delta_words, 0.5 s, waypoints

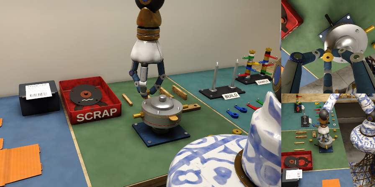R 24 294 657, 0 100 -1, 75 0 -66, 20, tips 0 -18 146, 15 9 146, -16 8 147. Base. Camera 429, 1 42 91, 100 -3 0

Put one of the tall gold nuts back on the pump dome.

R down 8 close 14t500507497i491495495m510495495 B500500500
